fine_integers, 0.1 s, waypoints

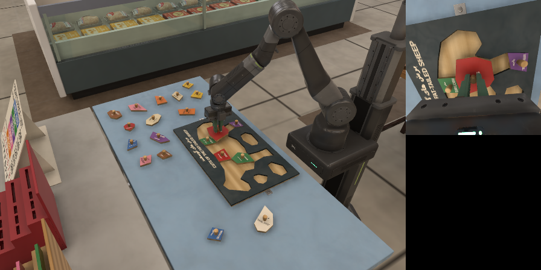R 438 -286 42, 0 0 -100, -100 6 0, 13. Base. Camera 1024 684 945, -36 -68 -64, -88 47 -1
43806,-28642,4184,21490,-22881,-57,1337,0,0,0

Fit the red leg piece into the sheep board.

43820,-28743,3837,21482,-22891,-46,34,19,-57,-10
